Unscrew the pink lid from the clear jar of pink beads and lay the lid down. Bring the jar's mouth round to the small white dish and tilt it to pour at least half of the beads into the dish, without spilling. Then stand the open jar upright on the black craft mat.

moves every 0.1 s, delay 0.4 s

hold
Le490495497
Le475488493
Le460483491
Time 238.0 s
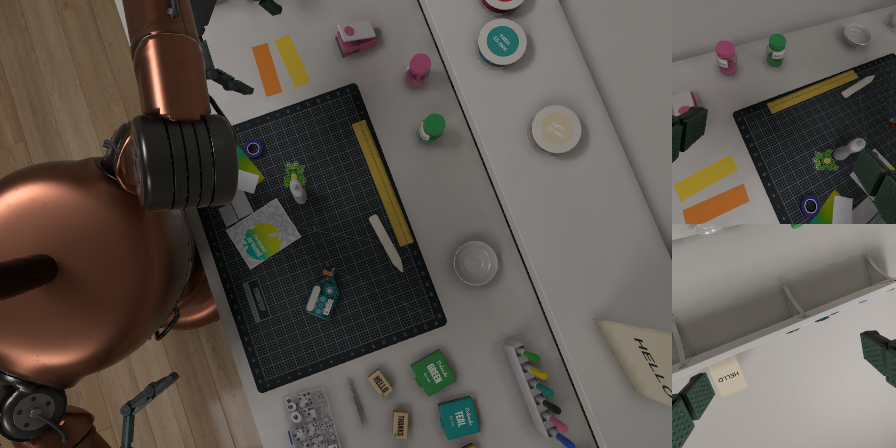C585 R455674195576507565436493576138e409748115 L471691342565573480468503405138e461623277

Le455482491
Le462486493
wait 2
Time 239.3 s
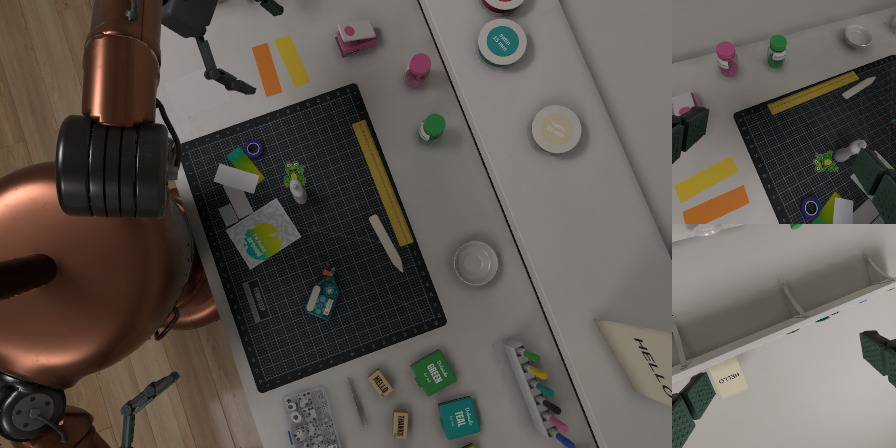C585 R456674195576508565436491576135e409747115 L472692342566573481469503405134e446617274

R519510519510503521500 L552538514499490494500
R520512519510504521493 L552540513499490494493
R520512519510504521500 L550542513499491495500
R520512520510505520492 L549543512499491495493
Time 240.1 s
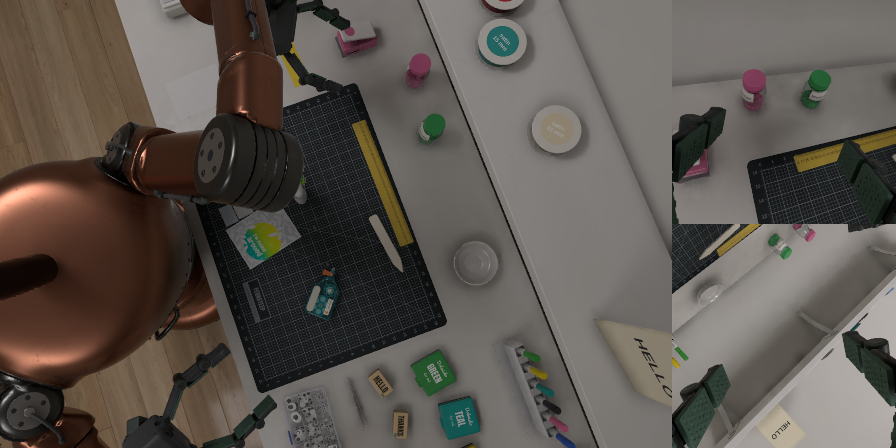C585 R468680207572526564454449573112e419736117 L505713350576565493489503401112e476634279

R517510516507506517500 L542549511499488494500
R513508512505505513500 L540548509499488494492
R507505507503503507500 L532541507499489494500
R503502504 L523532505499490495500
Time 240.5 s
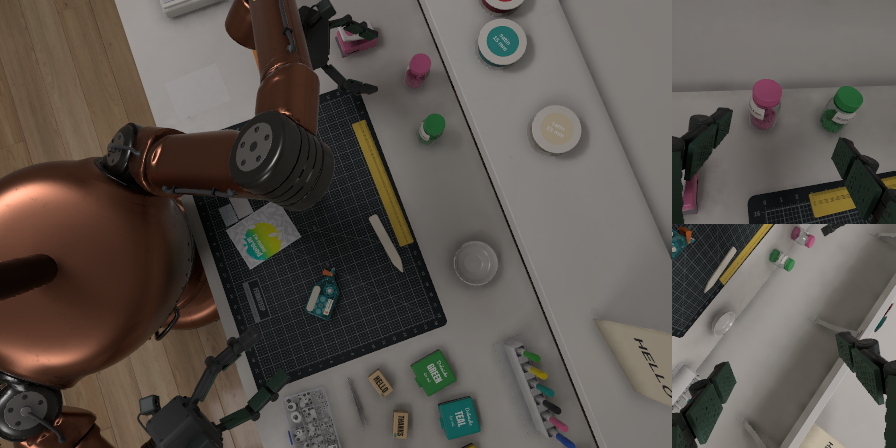C585 R475684214569536563472433568102e426732121 L521728354580560501500503400102e485642281

L513519503
hold
R499500500 L502502500500499499500
hold
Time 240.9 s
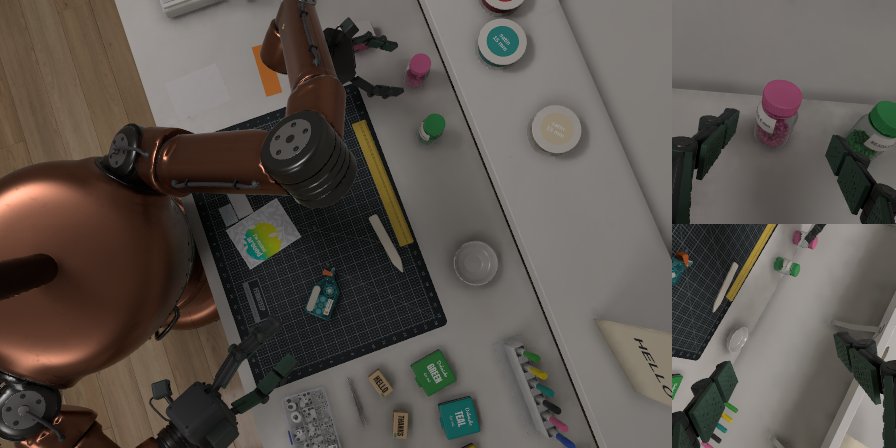C585 R480687217567542562486426565100e431729125 L533744357583555511513501401091e493651284

hold
hold
L506510503500500500495
L514519505500500500489
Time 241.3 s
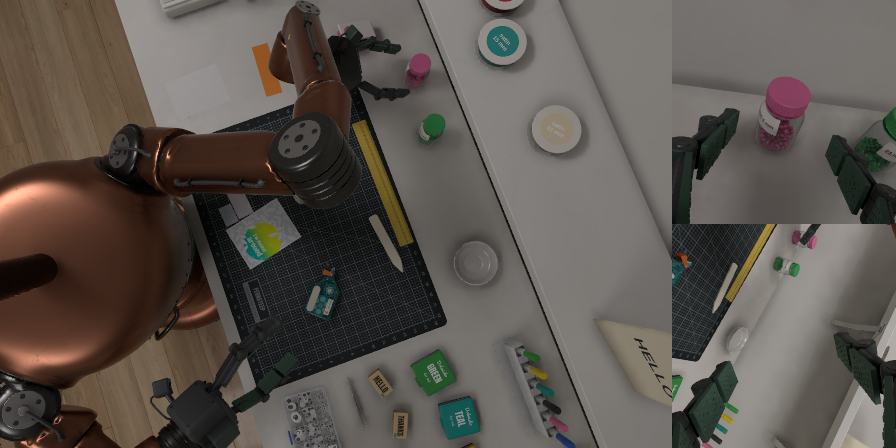C585 R480687218567541562486425565100e431729125 L536747358583553514517500401091e495654285

L523527507
L528528507499500500491
L526522505
L521515504
L512508502
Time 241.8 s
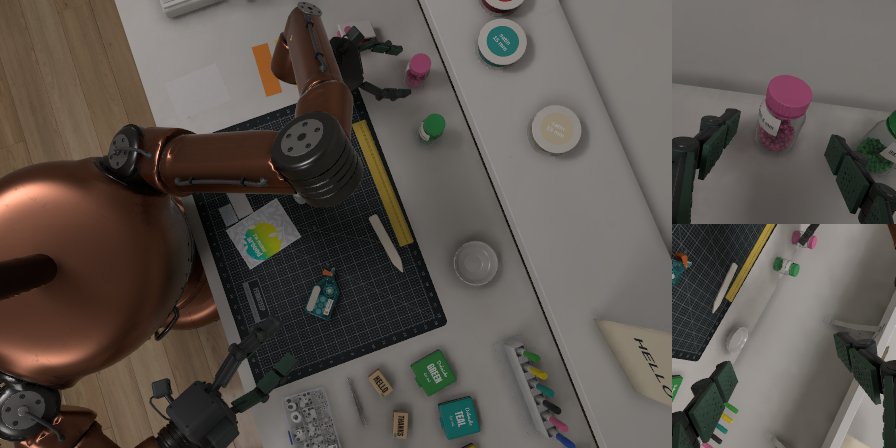C585 R479687218567541562486425565100e431729125 L538750359584553514517500401086e497656286

L506503501
hold
L500500500501500500460
L500500500501500500460
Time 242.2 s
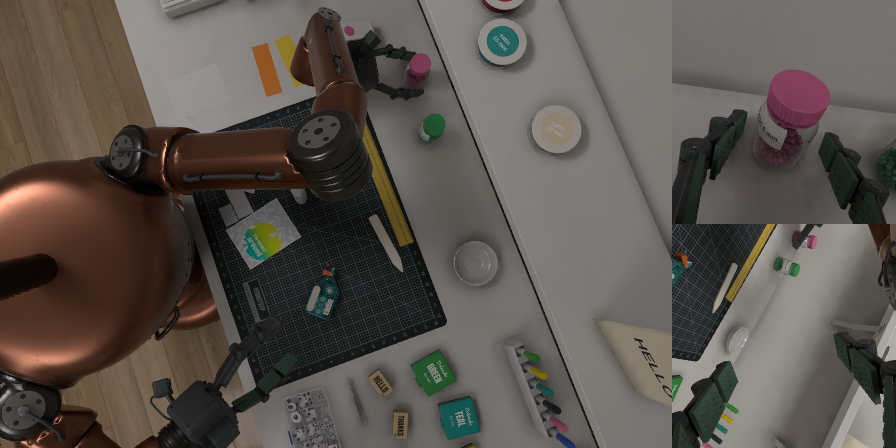C585 R480687218567541562486425565100e431729125 L546758361584553514517499401077e500662289

L499500500500500500460
L499499500500500500460
L499499500500500500460
L500499500500500500460
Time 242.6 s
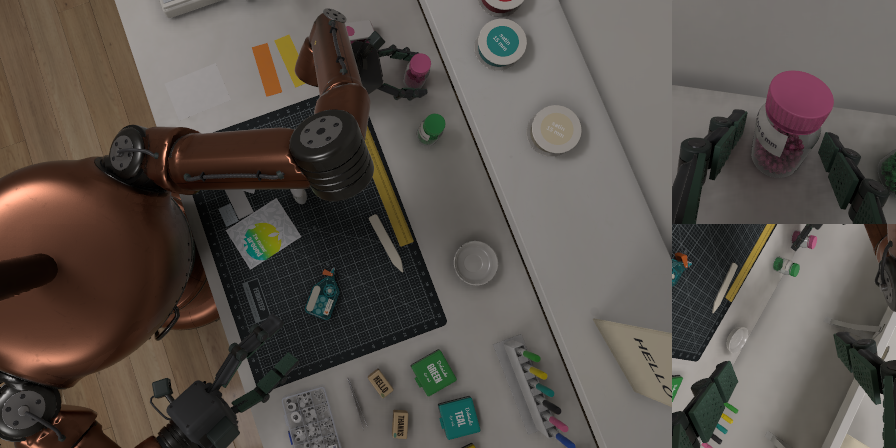C585 R480687218567541562486425565100e431729125 L548759361584553514517500401076e501663289

L500499500500500500490
L500500500500500499490
L500500500500500499490
hold
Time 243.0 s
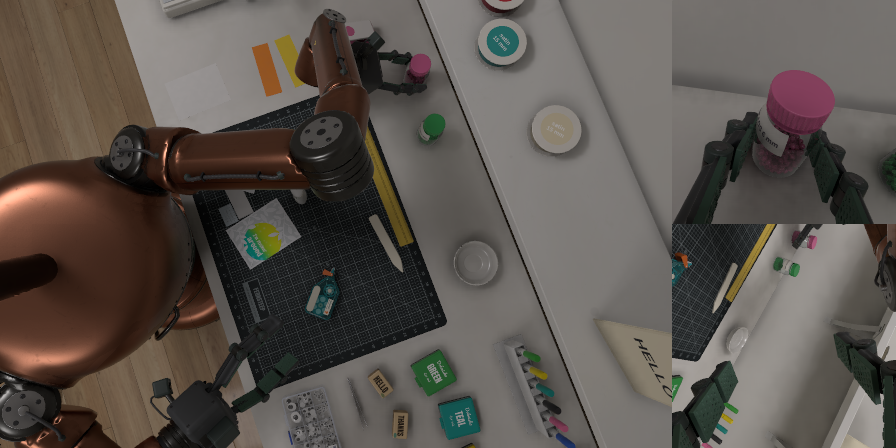C585 R480687218567541562486425565100e431729125 L548759361584553514517500401053e501663289

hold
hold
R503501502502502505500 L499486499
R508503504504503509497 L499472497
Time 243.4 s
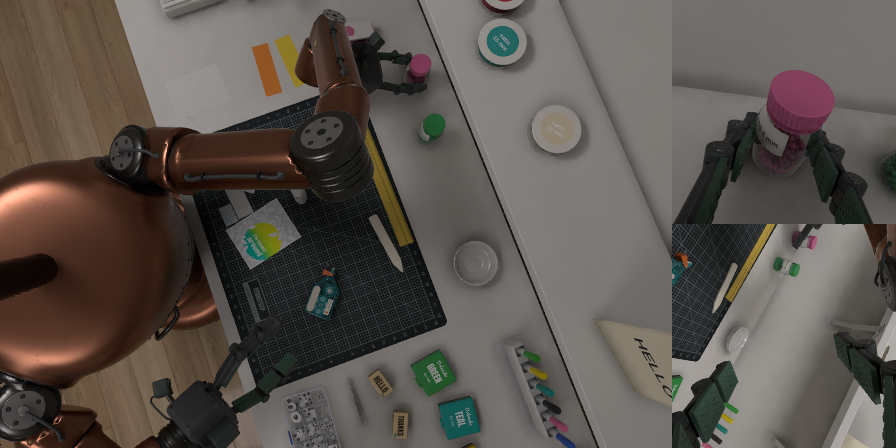C585 R480687218567541562486425565100e431729125 L548759361584553514517500401052e501664289

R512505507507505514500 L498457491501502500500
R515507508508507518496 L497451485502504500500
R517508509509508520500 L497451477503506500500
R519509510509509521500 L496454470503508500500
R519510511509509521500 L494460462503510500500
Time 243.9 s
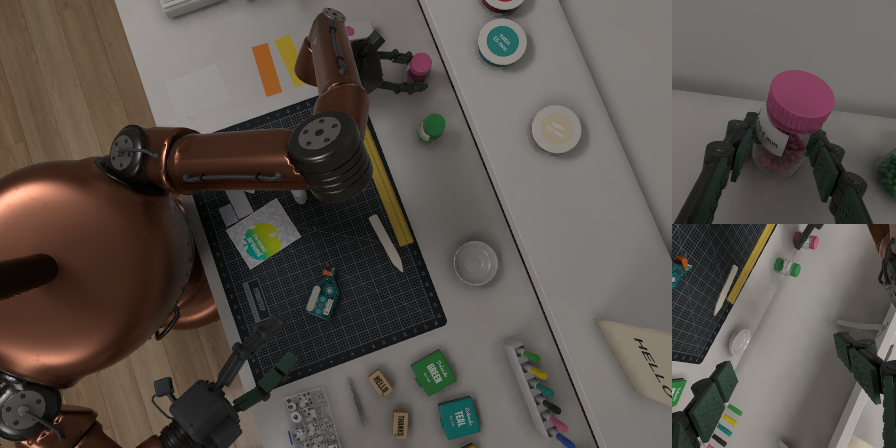C585 R481688218566543562490424564099e432729126 L548756361584553514517500401052e500661288

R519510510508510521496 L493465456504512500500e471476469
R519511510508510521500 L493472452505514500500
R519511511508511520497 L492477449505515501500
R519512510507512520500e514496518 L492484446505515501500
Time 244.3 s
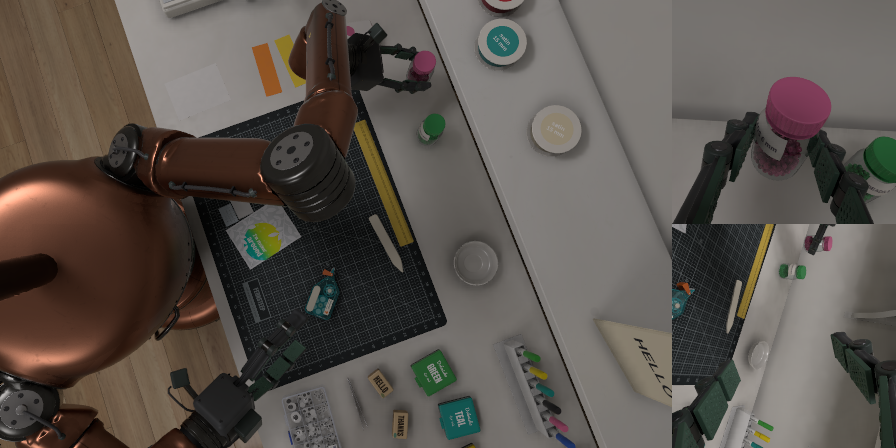C585 R486690221561551561512418556095e436726130 L547740354584553511511502401053e492651278

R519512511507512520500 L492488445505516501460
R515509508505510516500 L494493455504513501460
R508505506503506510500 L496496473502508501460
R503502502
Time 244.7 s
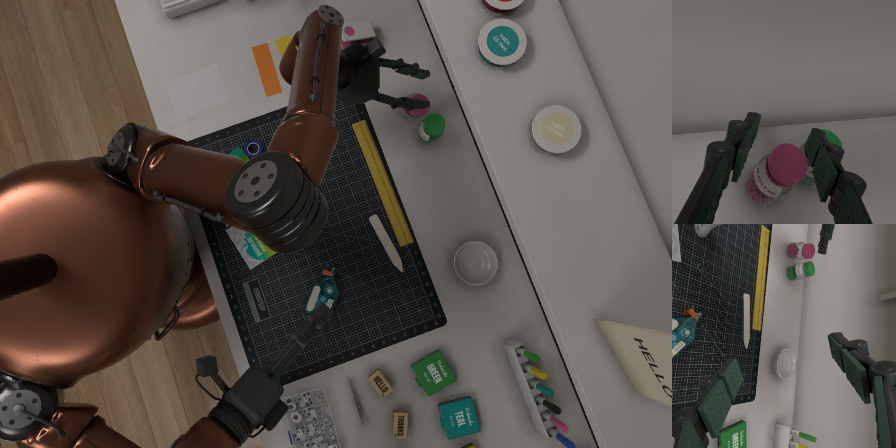C585 R493694225554559560538419545088e441724135 L544730339585553501497508400048e483644267

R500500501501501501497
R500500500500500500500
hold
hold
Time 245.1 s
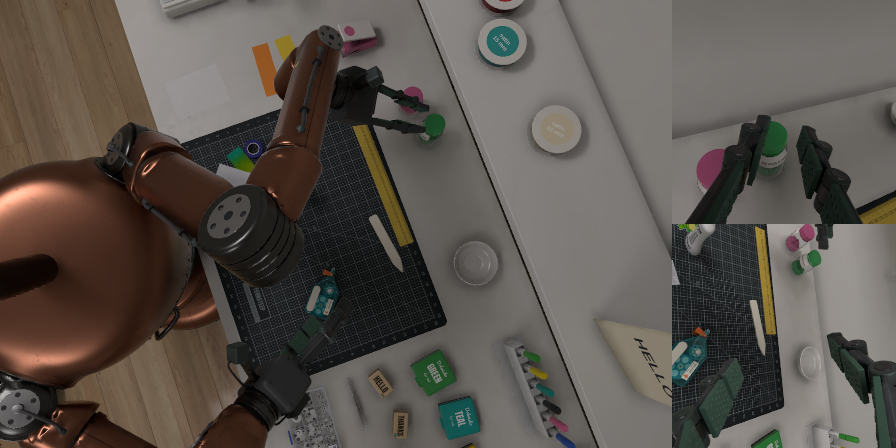C585 R498697227548565558558426535089e445723140 L542727324584554492482513402027e476643258

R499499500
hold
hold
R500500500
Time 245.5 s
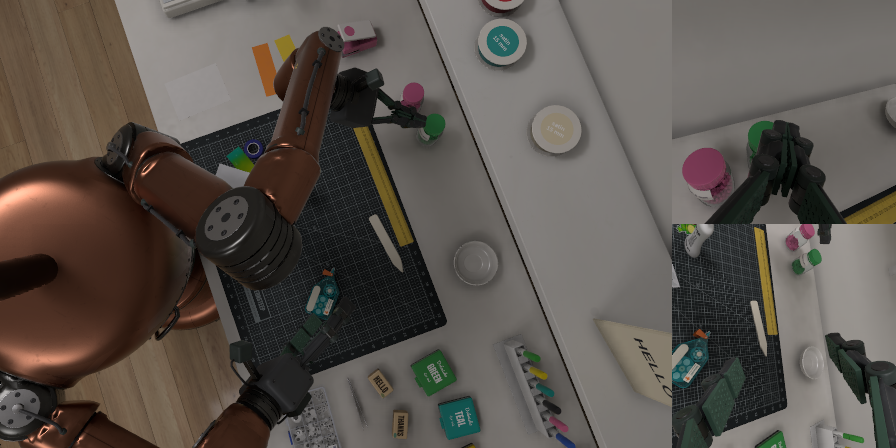C585 R498698228548565558559426534086e445723140 L542727323584554491481512403000e475643257

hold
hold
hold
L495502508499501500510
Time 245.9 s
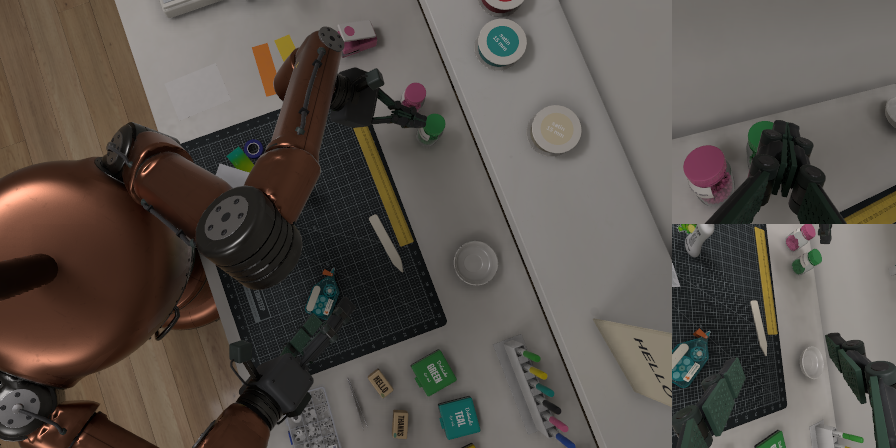C585 R498697228548565558558426534086e445722140 L542727323584554491481512403000e475643258

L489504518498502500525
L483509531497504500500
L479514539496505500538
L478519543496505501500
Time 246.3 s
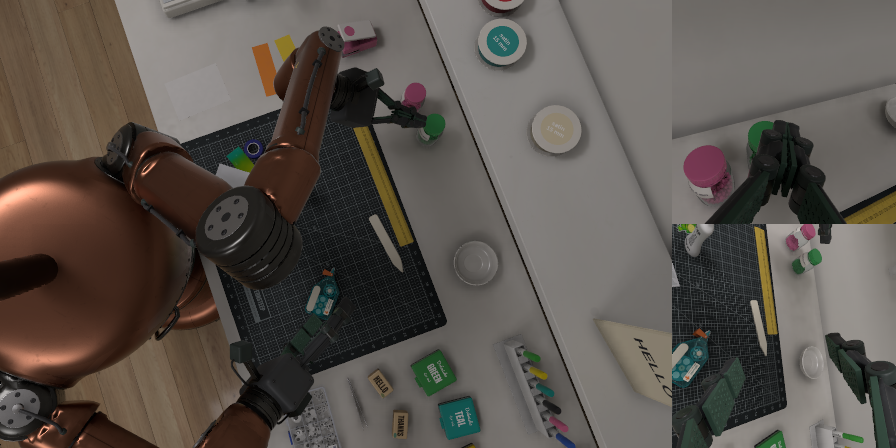C585 R498698227548565558558426534086e445722140 L542727323584554491481512403000e475643258

L478524543496505501538
L481527540496506501500
L484529536496506500535
L491530528496506500500
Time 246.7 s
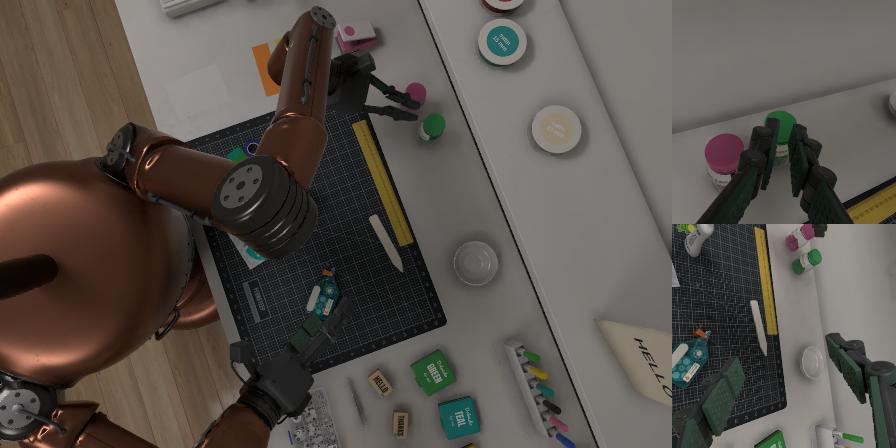C585 R498698227548565558558426534086e445723140 L538729331583554486478510403017e481642270

L496530521496505500525
L501525512497504501500
L504520505497503500500
L504512501
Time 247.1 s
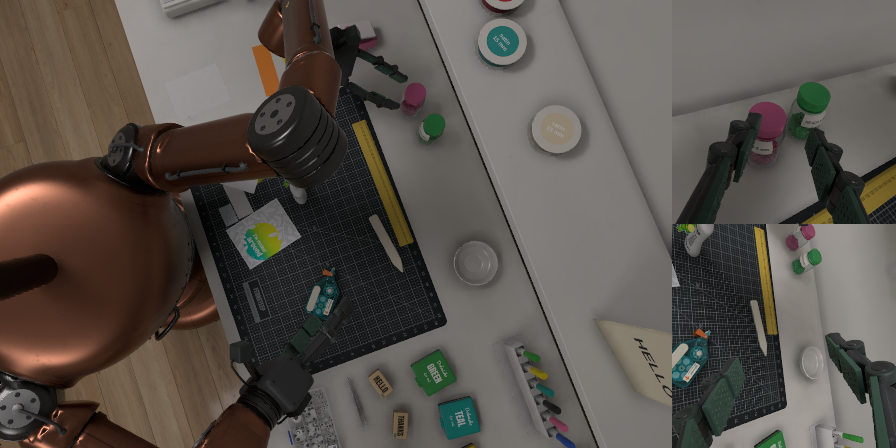C585 R498698227548565558558426534086e445723140 L532737344581554478471505404053e491646293

hold
hold
hold
L508508498501500501495
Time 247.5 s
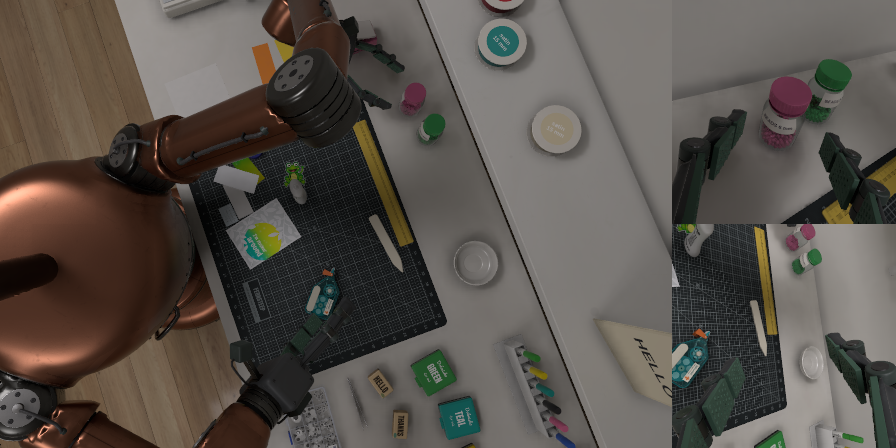C585 R498698228548565558558426534086e445723140 L531746350580553471466501406078e495653306

L516517495501500501489
L526525491
L530526488500500501491
L527522489
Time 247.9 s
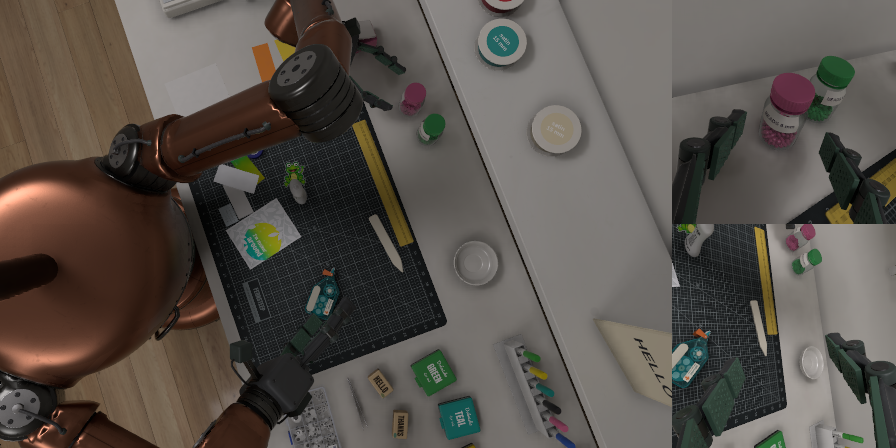C585 R498698228548565558558426534086e445722140 L532748350580552471466500406078e495653308

L521515492
L512509495
hold
hold
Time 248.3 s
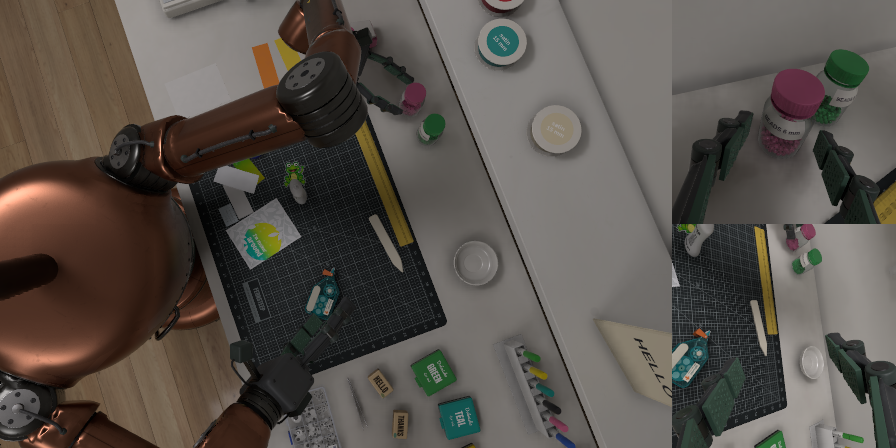C585 R498698228548566558558427534086e445722140 L539755347579553471465500406064e498657307

L499499500500500500460
L499499500500500500460
L499499500500500500460
L500499500500500500460
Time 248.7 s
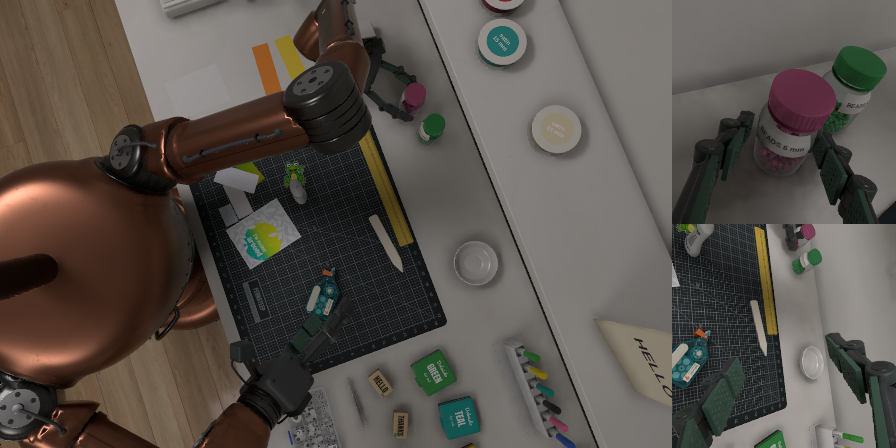C585 R498698228548566558558426534086e445722140 L545759345579554471465500406064e499660305

L500500500500500500490
L500500500500500500490
L499500500500500499490
hold
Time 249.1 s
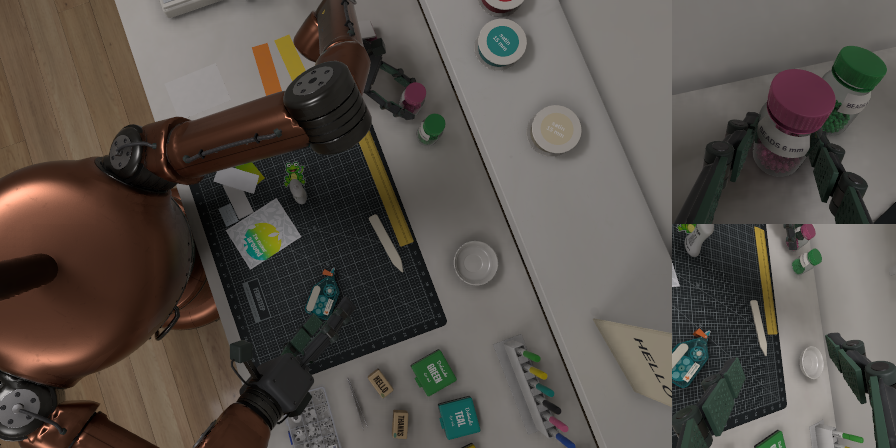C585 R498698228548565558558426534086e445722140 L544759345579554471465500406052e499660305

L499500500500500500500
hold
hold
hold
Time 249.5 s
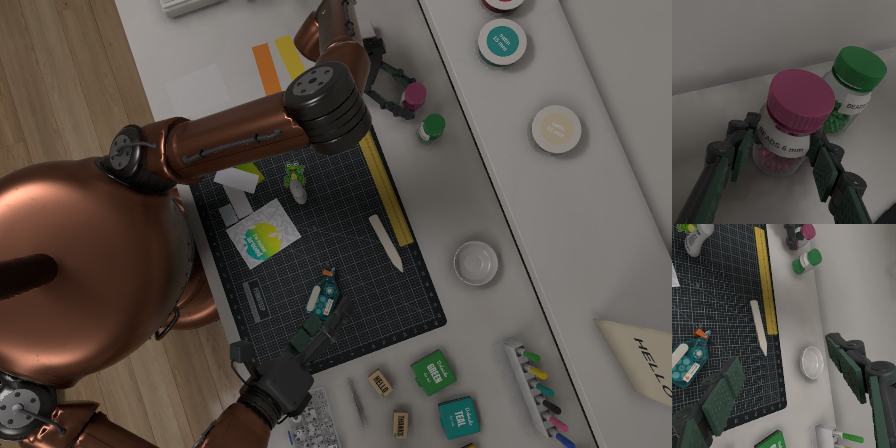C585 R498698228548565558558426534086e445722140 L545759345579554471465500406051e499660305

R499499500500500500480 L500486499
L500471499
R499499500 L500453496501501499500e483470480
L499443492e478465474
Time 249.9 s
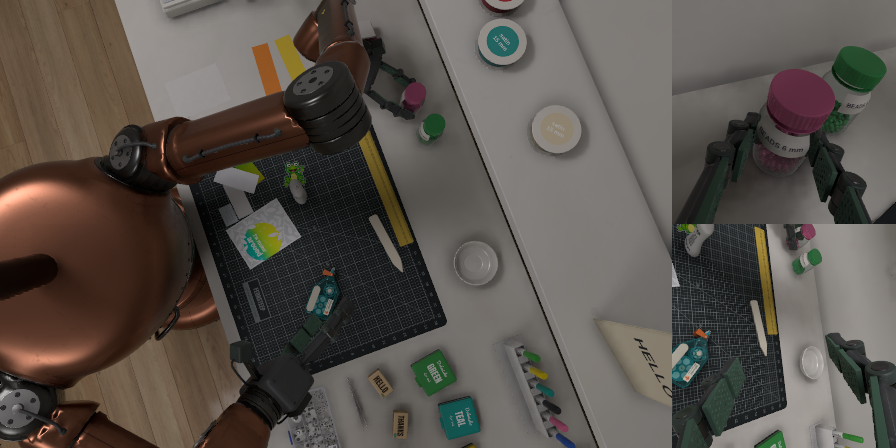C585 R498698228548565558558426534086e445722140 L545759345579554471465500406051e499660305

L498439488502502498500
R500500500 L498439483502502498500
R503502503501503503500 L497441476504503497500
R507504507502506507500 L496445469505504496500
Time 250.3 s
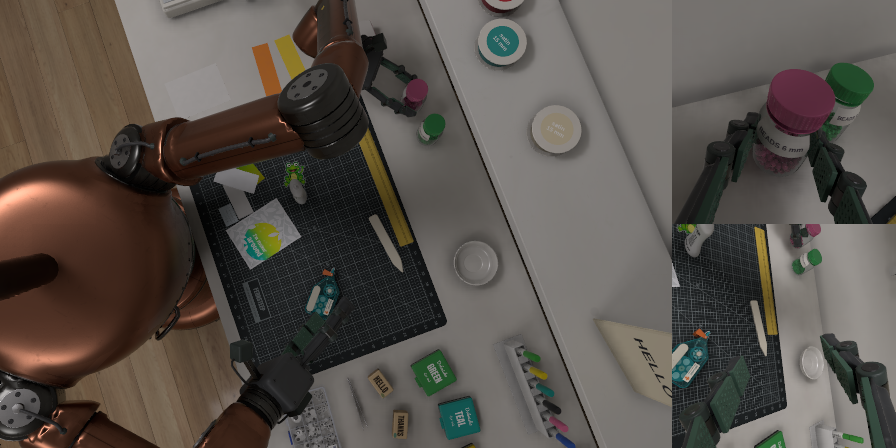C585 R498697228548566558558427534072e445722140 L545752345579554471465500406051e497655302

R513507513504509511500 L495452460506506495500
R517510516505512514500 L495460453507507495500
R520514518505514515500 L494471446508507495500
R521515519505515516500 L493481441509508495500e468493444
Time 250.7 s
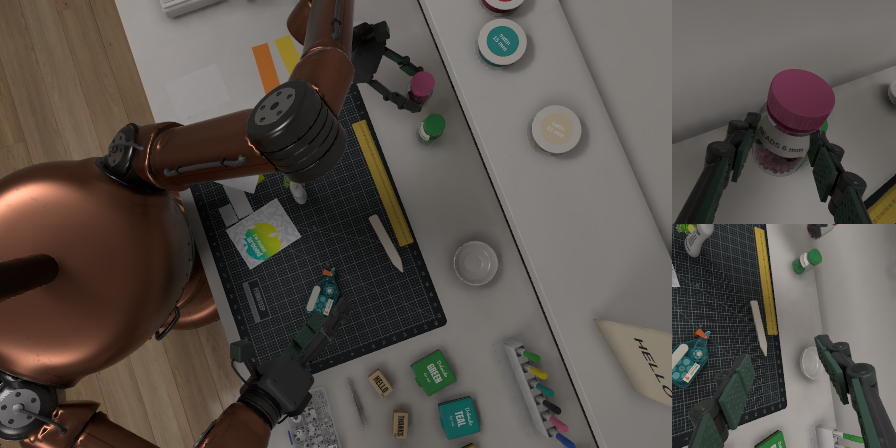C585 R499698228548566558559427534066e445722140 L544732340579553471463504407051e488644290

R521517520505515516500 L493492439510508494500e469500444
R521517521505515516500 L493501438511509494500e471506446
R521519521505516515500 L493511439511509495500
R522519520505517515500 L493518440511508496500
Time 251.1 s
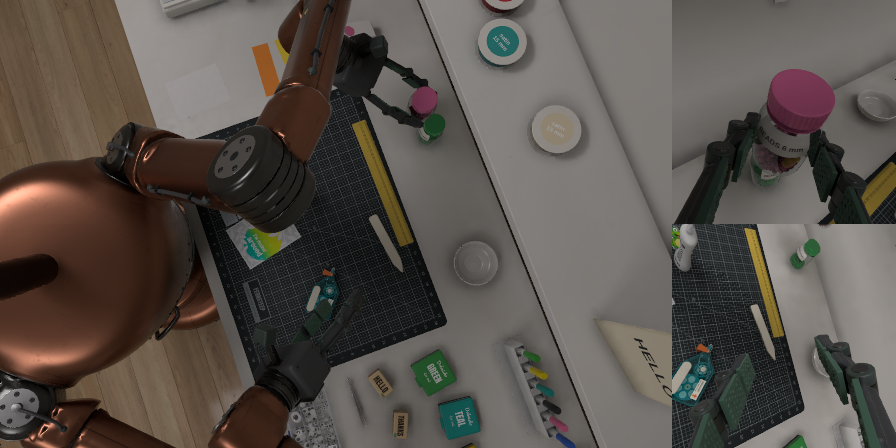C585 R504701233545570556573435523066e448721145 L542718325580552470458513410051e478638272

R521520520504517515500 L492525443510508496500
R521519519504517515500 L492529445510508496500
R520519519503517515500 L493535448510507496500
R520519519503517514500 L494538451510507497500
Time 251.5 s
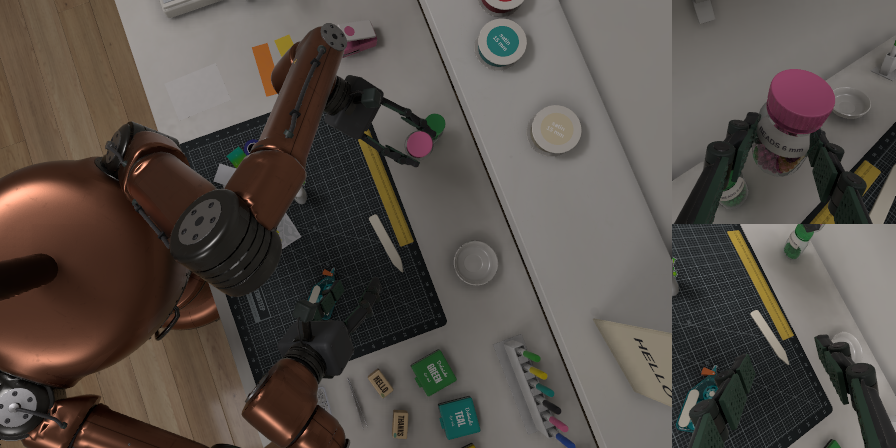C585 R511707239541575552586450505066e452719153 L540717305581550469451527417051e468639253

R520517518503517514500 L494542454509507497500
R519516518503517513500 L494543457509506498500
R518515517503518513500 L495541465507505498500
R517513515503517512500 L496534473506504499500
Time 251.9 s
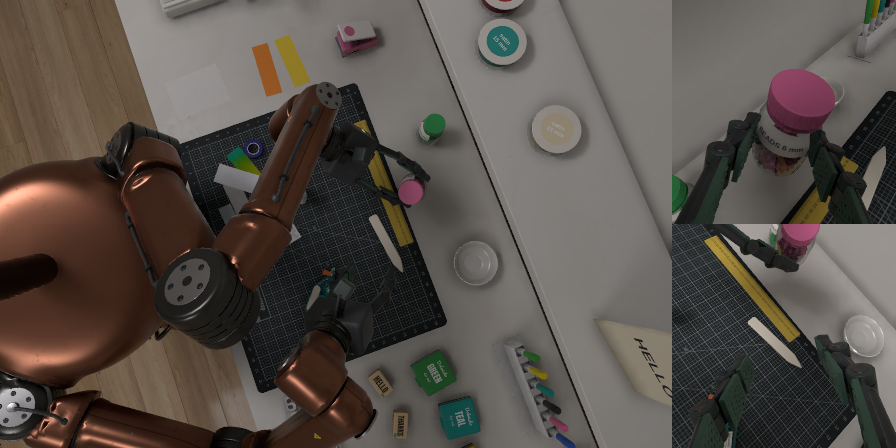C585 R518713246536580549593466486066e455718161 L538726286581550468446539425051e461648237

R513509512502515511500 L496522484
R510507510501511508500
R506503506501507505500
hold
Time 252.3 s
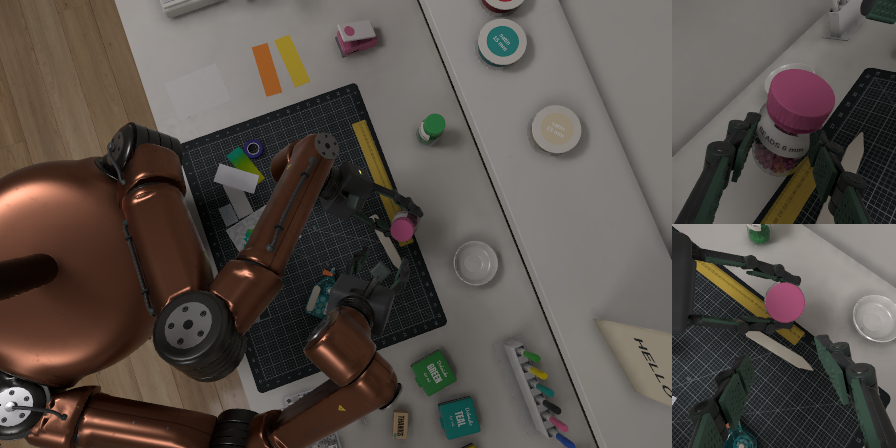C585 R525719252532584544593482467066e458716170 L537740272580551468443548433051e455661224

hold
hold
L500499500
hold
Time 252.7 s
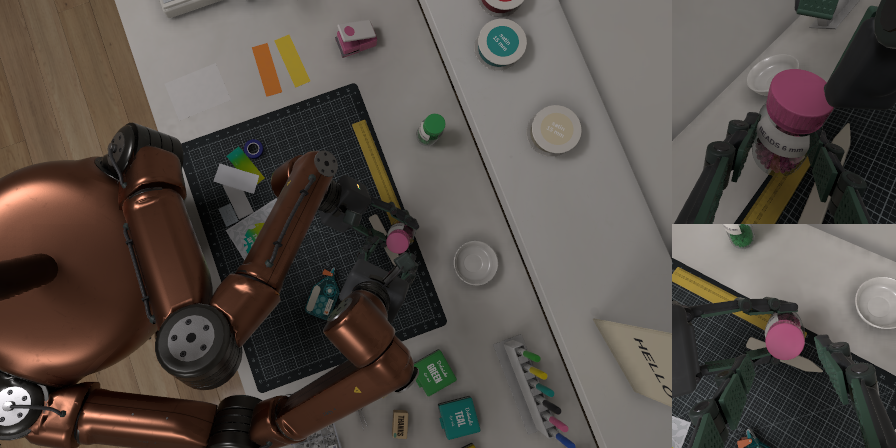C585 R529722255528586542588493454066e459713176 L536746268579552468442550436051e454666220

hold
R502507503
R505514506500500500497e500509507
R507519509
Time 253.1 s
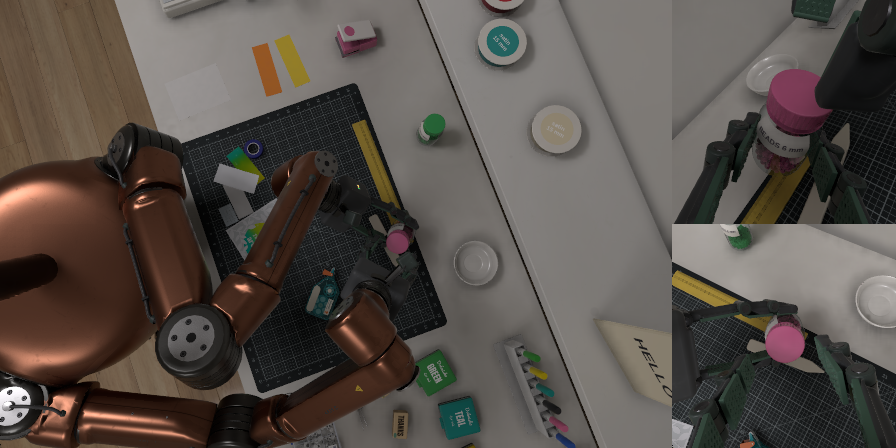C585 R529722255528586542588494453066e459713176 L536746268579552468441550436051e454666220

R507520510500500500496
R506518509
R504514508
R503509504
hold
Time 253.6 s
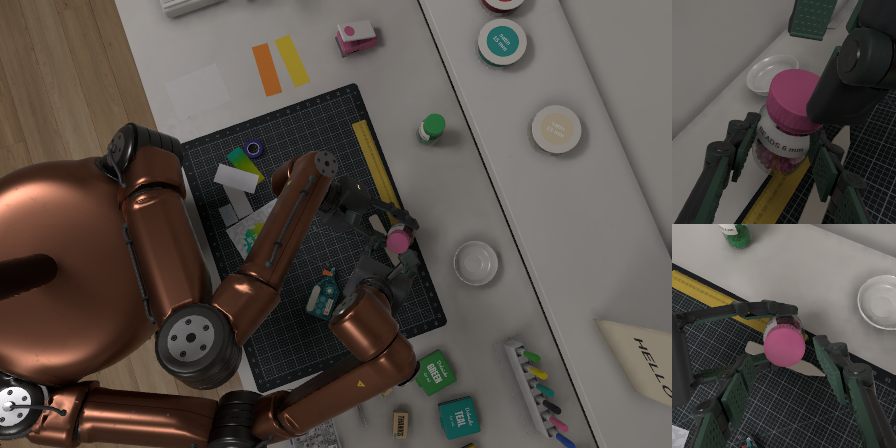C585 R530725257528586542588494453063e459715178 L536746268579552468441550436051e454666220

hold
R500500501500500500460
R499500501500500500460
R499500501500500500460
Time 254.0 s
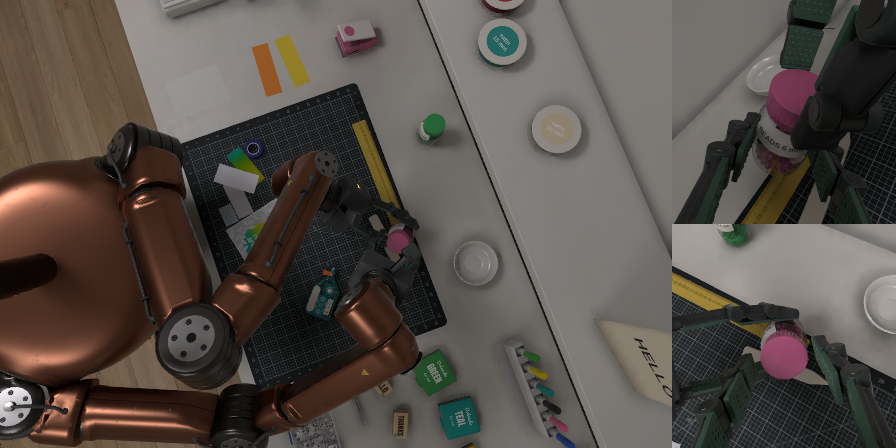C585 R532731259528586542588494453060e459717180 L536746268579552468441550436051e454666220

R499499500500500499460
R500499500500500499460
R500499500500500500490
R500500500500500500490
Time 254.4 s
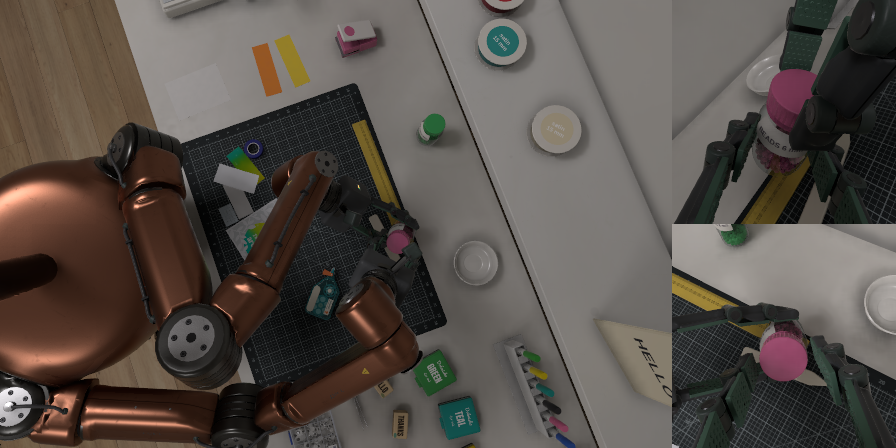C585 R532731260528586542588494453054e459717180 L536746268579552468441550436051e454666220

R499500500500500500490
hold
hold
hold
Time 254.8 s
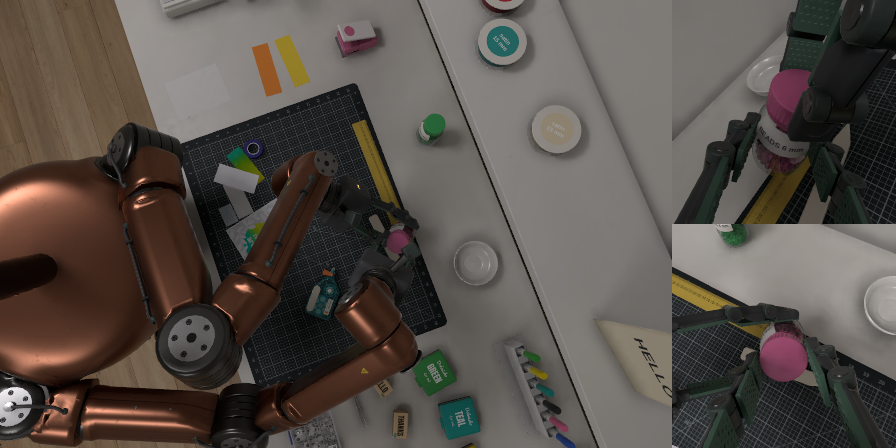C585 R532731260529586542588494453044e459717180 L536746268579551468442550436051e454666220

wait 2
R500499500497492496500
R500499500493481491500
R499499500488465483500
R499499499483451476500
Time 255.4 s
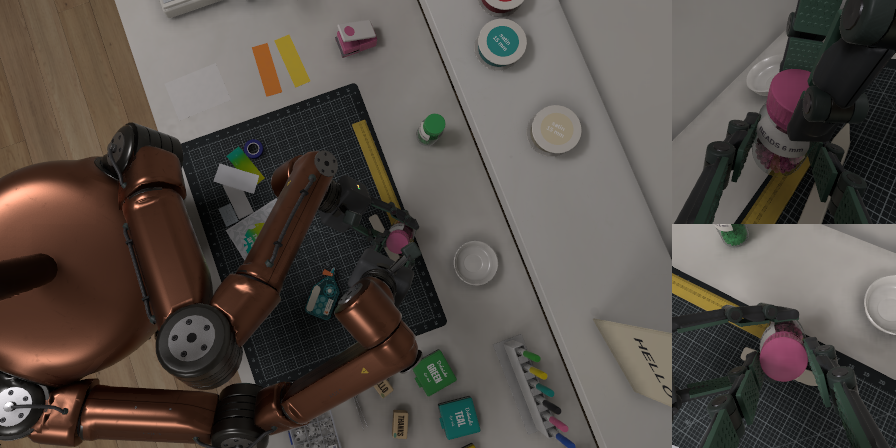C585 R532731260529586542588494453044e459718180 L536746268579551468441550436051e454666220

R499499500481443472500
R499499500480440471500e500494495
R499499500480439471500
R499499500480439471500
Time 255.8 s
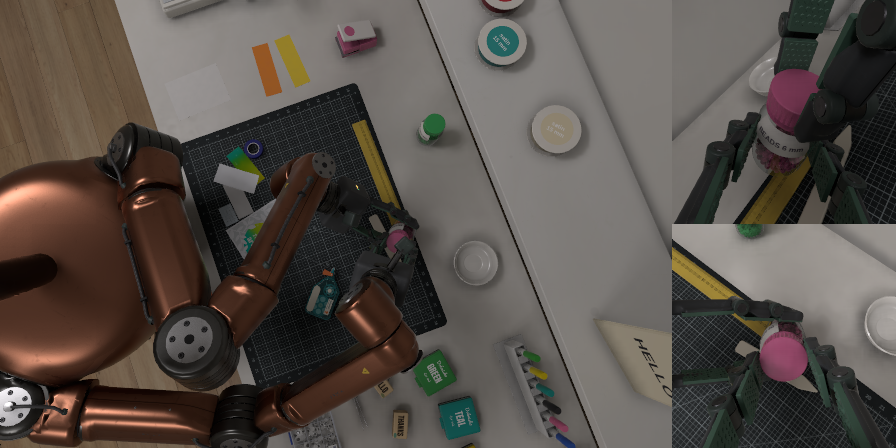C585 R532731260529586542595481475044e459717179 L536746268580551469443550435051e453667220

R499499499480439470500
R499499499480440470500
R499499499480440471500
R499499500480440471500e501494498
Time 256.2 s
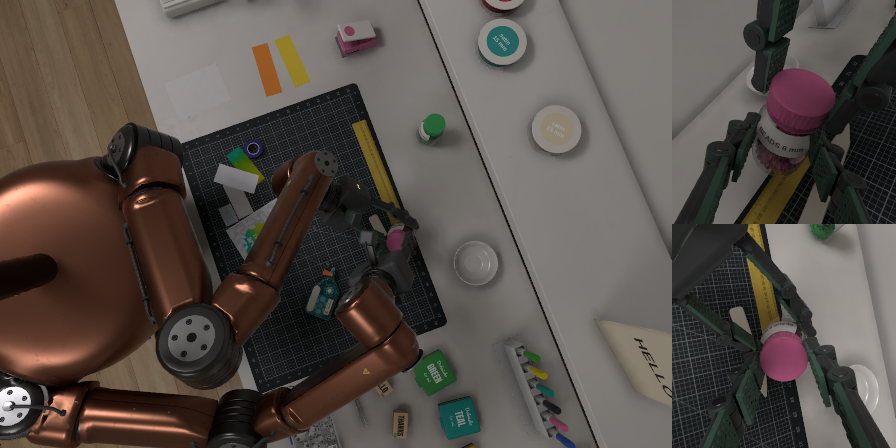C585 R532731260528586542577453544044e459714178 L536746268579552468441550436051e454666220

R499498500480439471500
R499498499480439471500
R499498499480439471500
R499498499480439471500
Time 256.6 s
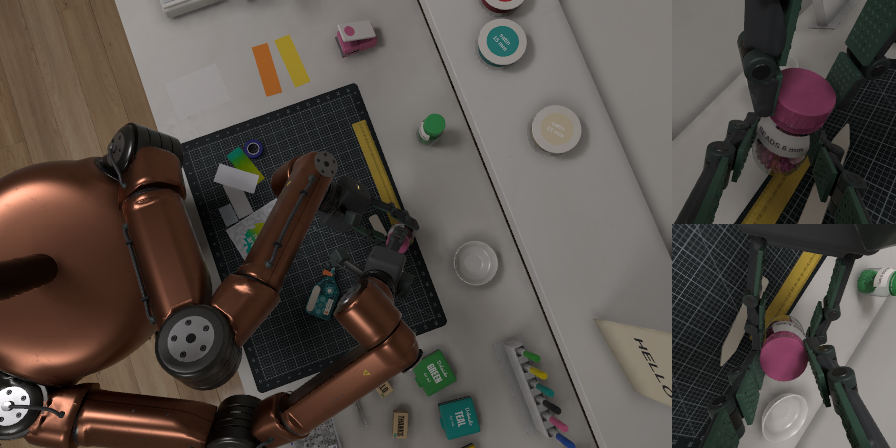C585 R532731260529586542512454588044e459712176 L536746268579551468442550436051e454667220

R499498499480440471500e500497498
R499498499480440471500 Le502498502
R499498499480439471500
R499498499480439471500
